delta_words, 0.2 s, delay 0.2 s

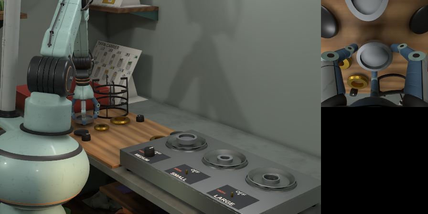R -323 631 1937, 0 100 0, -13 0 99, 85, tips 0 -51 146, 44 25 146, -44 25 146. Base. Camera 673, 0 29 96, 100 -1 0

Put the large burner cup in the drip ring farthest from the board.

R down 3 tipaway 0 close 23t500527494i467481490m533481490
